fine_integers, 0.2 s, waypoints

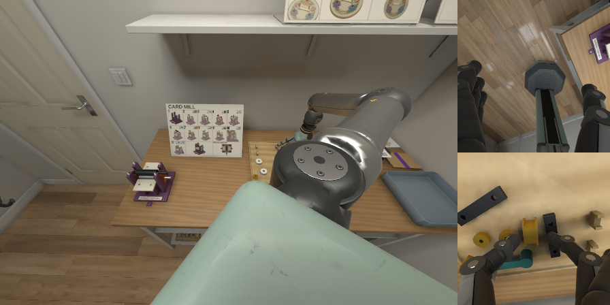R 141 -786 48, 2 0 -100, 86 50 2, 34, tips 0 -27 145, 23 102 129, 0 25 146, -23 99 132. L 594 191 372, 0 0 -100, 0 -100 0, 126, tips 0 76 145, 23 -74 147, 0 -74 147, -23 -74 147. Base. Head -54 48. Camera 100 -67 702, 39 -54 -75, -81 -59 0
14123,-78586,4810,15548,27096,224,3398,0,-2711,14487,2303,10242,12908,0,2457,14632,-2303,9931,13213,59442,19115,37244,-31399,5,31,12610,0,7574,14486,2303,-7406,14654,0,-7406,14654,-2303,-7406,14654,0,0,0,-9375,8384

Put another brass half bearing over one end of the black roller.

14142,-78560,3860,15530,27082,232,3378,0,-2541,14483,2303,10323,12936,0,2324,14637,-2303,10226,12929,59404,19148,37285,-31409,2,8,12610,0,7574,14486,2303,-7406,14654,0,-7406,14654,-2303,-7406,14654,14,49,12,-9370,8384
